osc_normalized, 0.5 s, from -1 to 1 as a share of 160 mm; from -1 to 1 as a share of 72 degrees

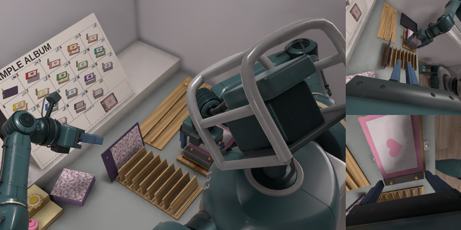R 346 -212 59, 1 1 -100, -99 -11 -1, 110. L 499 40 212, -27 -75 -61, -91 0 41, 14. Base. Camera -147 456 1037, 48 -53 -70, -74 -67 0

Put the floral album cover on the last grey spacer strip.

[-0.004, -0.001, 0.232, 0.000, 0.000, 0.000, -1.00, -0.001, -0.025, 0.041, -0.013, -0.035, -0.025, 0.75, 0.000, 0.000, 0.000]
